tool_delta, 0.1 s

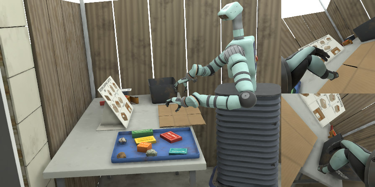R 256 549 2103, -10 97 24, -96 -15 22, 50, tips 13 9 104, 18 70 105, 4 72 105. L 156 563 1749, -32 78 54, 75 56 -36, 51, tips 13 -9 105, 18 -74 106, 4 -70 105. Base. Camera 660, -2 25 97, 100 8 0

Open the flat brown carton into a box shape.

R500499510500501500491t500504500i500495500m500495500 L493524479510509474493t500496500i500503500m500505500 B500500500
